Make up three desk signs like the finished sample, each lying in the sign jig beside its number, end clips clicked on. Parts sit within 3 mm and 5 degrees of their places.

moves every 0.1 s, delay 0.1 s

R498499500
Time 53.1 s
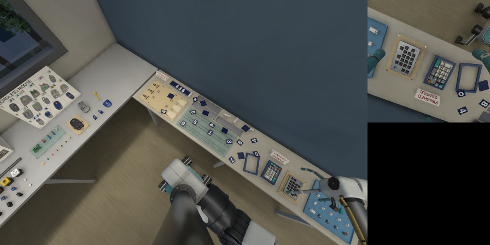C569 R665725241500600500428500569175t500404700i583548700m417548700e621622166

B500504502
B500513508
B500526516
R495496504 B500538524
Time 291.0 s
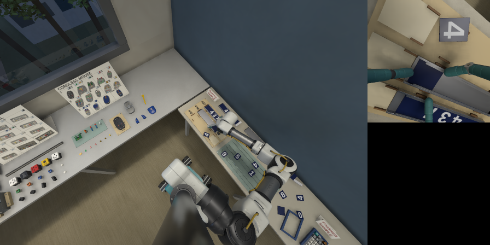C569 R562785349488598516441481578060t500464683i531518684m469518683e616685263

R500490499
R499488498500499500500t500503493i498498493m502498493
R494489495500491499500t500505487i496497487m504497487
R489494491501481497500t500504487i496498487m504498487
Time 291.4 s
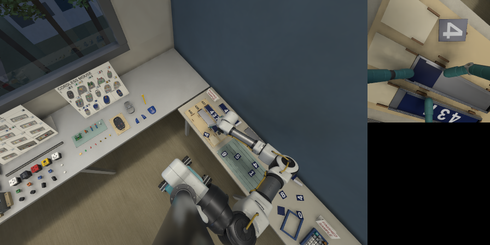C569 R562782348488598516439480577052t500468675i528516676m472516676e617684262

R484498488501470495500t500501500i499500500m501500500
R481500486502462494500t500504498i496498498m504498498e498487510
R481501487502457494500t500501499i499499499m501499499
R482502487502455494500t500503496i496498496m504498496
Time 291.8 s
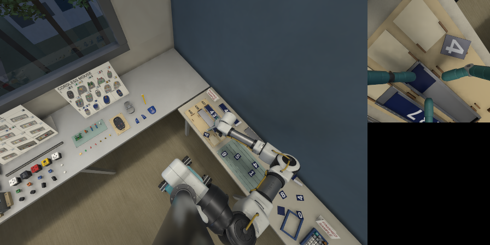C569 R558782345489598514418483554044t500471670i525514671m475514671e617682264

R483503488502455495500
R483503488502454495500i498499499m502499499
R483503487502454495500t500499499i502501499m498501499
R483503487502454496500t500498500i503501499m497501499e494487512
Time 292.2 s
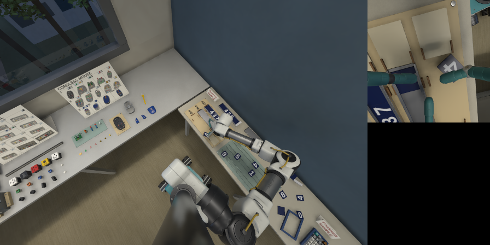C569 R552783340488599510401488500041t500472668i523513669m477514668e615677268

R483505486501455496500t500498500
R482505487502456497500t500499500
R482506486501461497500
R484506487501469498500
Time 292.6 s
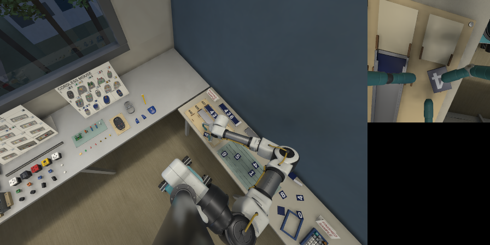C569 R548785336488599506410492458046t500471668i525514668m475514668e614674271

R488504491501481499500
hold
R497500499500497500500
hold
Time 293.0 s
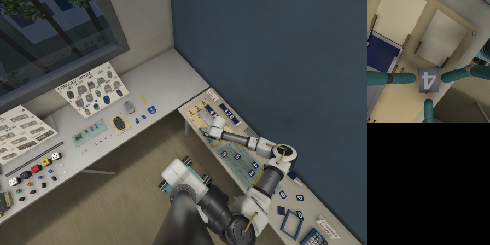C569 R545787333488599505421494439046t500471668i525514668m475514668e612673273

R499499500
hold
R499502500500499499500
R498507500
R497511501500498499500
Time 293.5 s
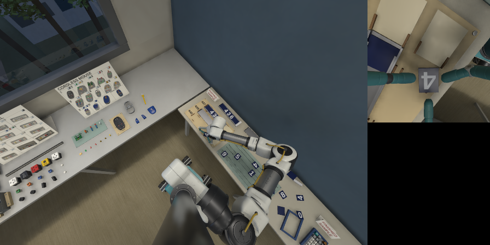C569 R545787333489599504421493439046t500471668i525514668m475514668e612673273

R497512501
R497510500
R498507500
R498504500
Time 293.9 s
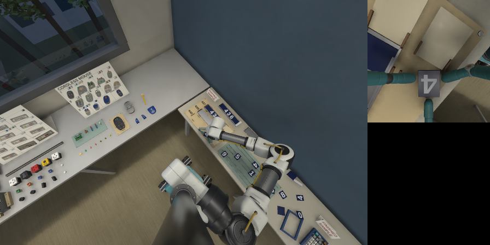C569 R544790333489599504422494437046t500471668i525514668m475514668e610676274

hold
hold
hold
Rt500505500i495498500m505498500
hold
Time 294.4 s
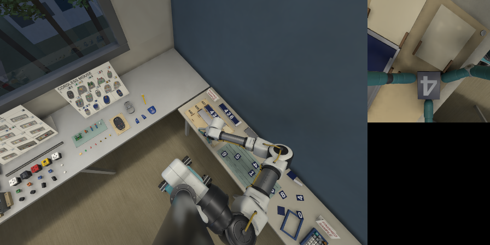C569 R544792334489599504422494438045t500471668i525514668m475514668e610677274

Rt500505500i495497500m505497500
Rt500501499i498499499m502499499
Rt500504497i495497497m504497497
Rm505497497
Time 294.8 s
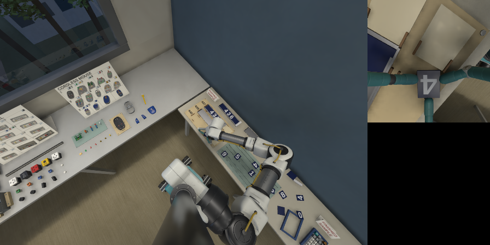C569 R544791334489599504422494437038t500475667i522513668m478513668e610676274

Rt500504499i495497498m505497498
hold
hold
R499499500
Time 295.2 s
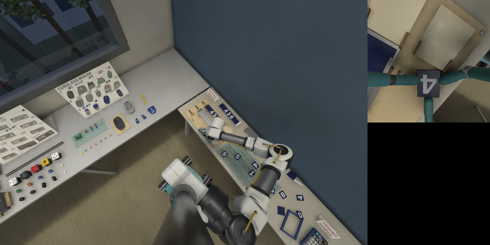C569 R544791334489599504422494437035t500476667i521513667m479512667e610676274

R500496500
R500493499
R500487500
R499482500
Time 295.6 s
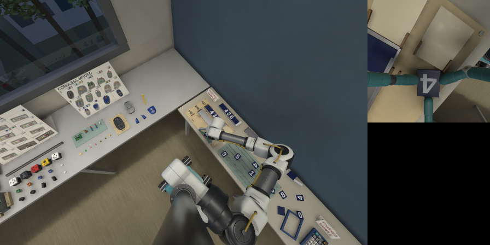C569 R544790333489599504422494437035t500476667i521513667m480511667e610676274

R499482500
hold
hold
hold
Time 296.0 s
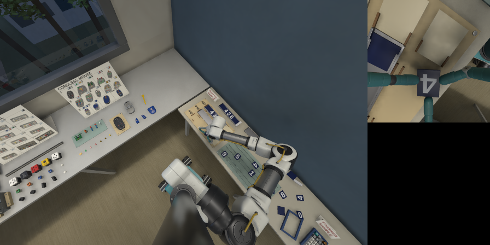C569 R544786333489599504422494438035t500476667i521513667m480511667e612673274

hold
R506497500499511499500e503497498
R513496501497522499500
R520496501496536498500t500504498i496496498m504499499
R522498501495544497500
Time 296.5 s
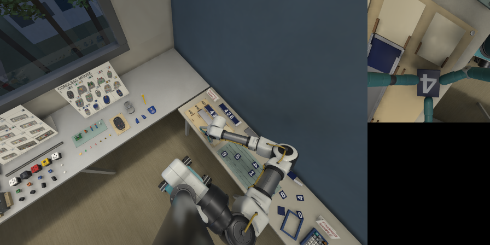C569 R546785333490599504417494445035t500476667i521513667m480511667e612672273

R522499501495550497500
R521500501496552496500
R520501501496552496500e503509493
R519501501497552496500e502509494
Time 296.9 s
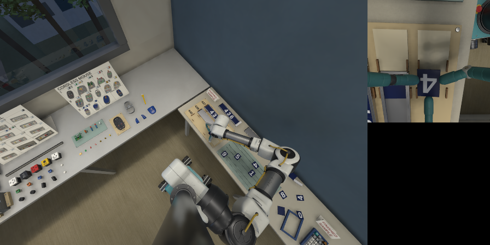C569 R554784334495600503400495494035t500476667i521513667m480512667e614675270

R519502501498553496500e502509494
R519502501498553495500
R519503501499553495500
R519503501499553495500
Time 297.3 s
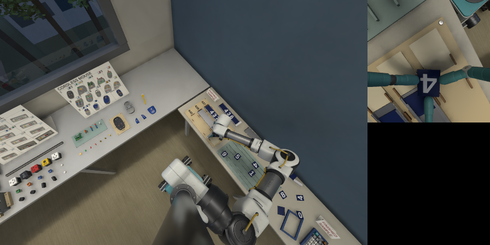C569 R561785334500600501413500550035t500476667i521513667m480512667e615678268

R521504501501553495500
R523505501501551495500e501513492
R522507501502544495500e501511493
R519507501501535496500
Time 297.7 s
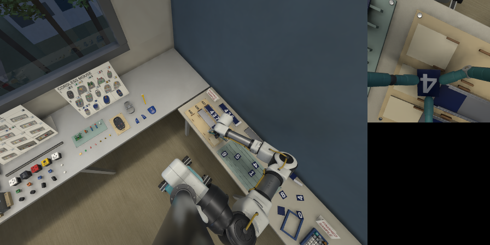C569 R568787334506600499456503590035t500476667i521513667m480512667e615683266

R512506501501522497500
hold
R502500500
hold
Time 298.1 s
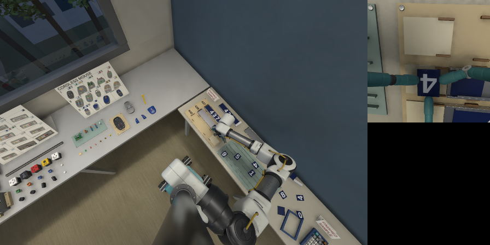C569 R573789335509600498486503599035t500476667i521513667m480512667e615685264

hold
hold
R500501500502501497500
R500503500504502495500
R500504500i496496499m503499499
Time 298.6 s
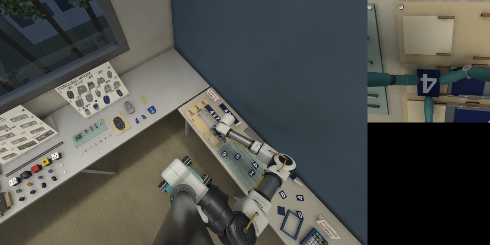C569 R574789335510599499487502599035t500476667i521513667m480512667e615685264

R499504500
R498502499
R497501499t500503498i498497499m501500499
R497501499498500502500
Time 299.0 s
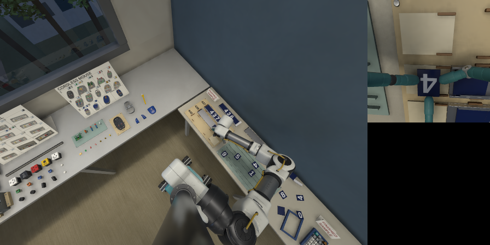C569 R574790335513599501488500599035t500476667i521513668m480512667e615686264

R498501499497500504500t500502499
R499500500497500504500t500501500i499499500m500500501
Rt500499500i501500500m499500501
Rt500499500i502501500m498501500
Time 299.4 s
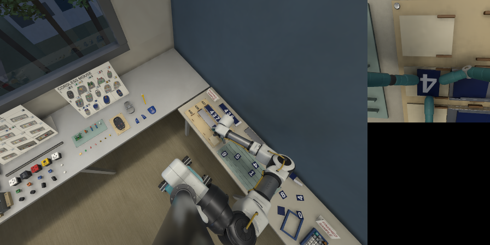C569 R574791334510599499488502599035t500476667i521513667m481512667e615686264

Rt500498500m497501500
Rt500497500i503502500m497502500
Rt500497500i504502501m497502500
Ri504502501
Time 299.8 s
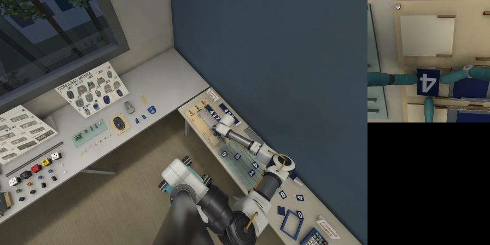C569 R574791334509600498488503599040t500474667i523514667m478513667e615686264

hold
R499498500i503501501
R499496500501500500500i502501501
R502496502506499503500i502501501
R506496503511499506500i499500500m499500500
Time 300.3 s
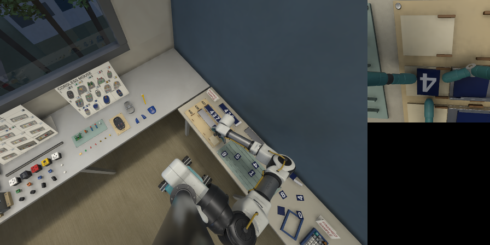C569 R574791334509600498488503599045t500472667i527516668m476515667e615686264

R510497504515499509500t500499500
R510497505517500509500t500499501i498499500e522504460
R503498510513500507500
R494499515
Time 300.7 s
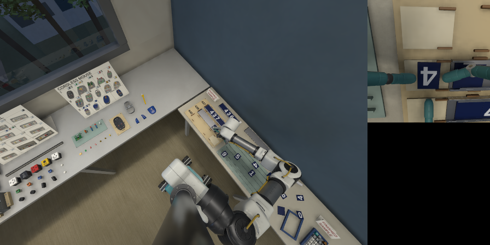C569 R576790337501599512488488599046t500471667i526515668m475514667e621687254

R488499519
R486499518
R491499512
R494499506
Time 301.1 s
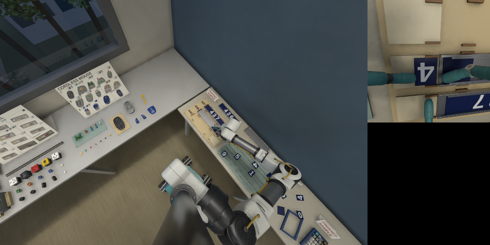C569 R574790342498598518488481598045t500471668i525515668m475515667e620689255

hold
hold
hold
R493499506501499500500
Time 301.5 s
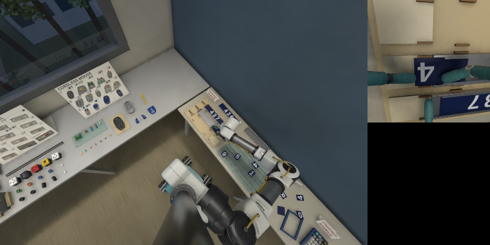C569 R573790344498598518488481598045t500471668i525515668m475515667e619689256

R487499512
R482499518
R482499520
R487499515
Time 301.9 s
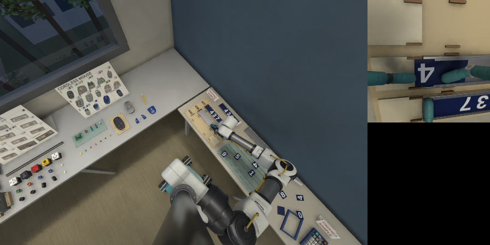C569 R569790347497598519487481597045t500471668i525515668m475515667e617690259

hold
hold
hold
hold
R500497499
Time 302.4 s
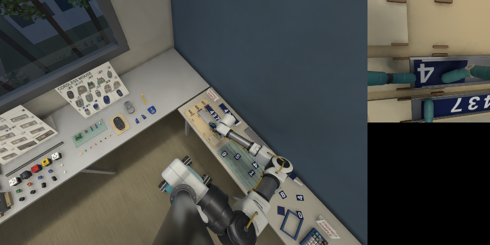C569 R567790350497598519487481597045t500471668i525515668m475515667e614690262

R500494498
R500490498
R501487497e506490499
R508485487500502500500
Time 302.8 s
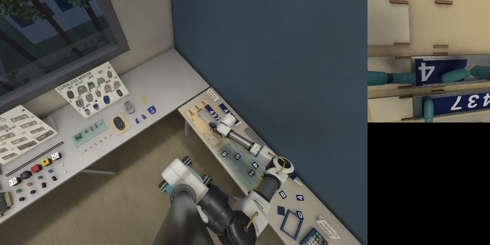C569 R567788350497598519487480597045t500471668i525515668m475515667e615690261

R518485474499504501500
R530486456498507501500
R539487445498509502500
R544489438497512502500e533487440
